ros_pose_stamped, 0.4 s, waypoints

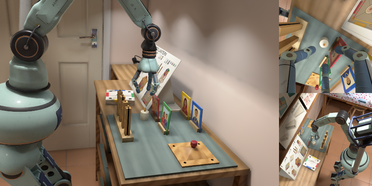R 447 -42 149, 0 0 -100, 100 -3 0, 53, tips 0 -35 147, 30 17 147, -30 17 147. Base. Camera 127 -1054 533, 26 90 -35, 97 -25 6
pose: {position: {x: 0.4473, y: -0.0421, z: 0.1487}, orientation: {x: 0.719, y: 0.695, z: 0.000, w: 0.001}}
gripper: {position: 0.0526}
thumb: {thumb_x: 0.0000, thumb_y: -0.0349, thumb_z: 0.1470}
index: {index_x: 0.0295, index_y: 0.0169, index_z: 0.1468}
middle: {middle_x: -0.0295, middle_y: 0.0169, middle_z: 0.1468}
base: {forward: 0.0000, left: 0.0000, turn_left: 0.000}

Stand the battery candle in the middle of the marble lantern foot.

pose: {position: {x: 0.4451, y: -0.0518, z: 0.1193}, orientation: {x: 0.719, y: 0.695, z: 0.000, w: 0.001}}
gripper: {position: 0.0532}
thumb: {thumb_x: 0.0000, thumb_y: -0.0349, thumb_z: 0.1471}
index: {index_x: 0.0301, index_y: 0.0171, index_z: 0.1469}
middle: {middle_x: -0.0301, middle_y: 0.0171, middle_z: 0.1469}
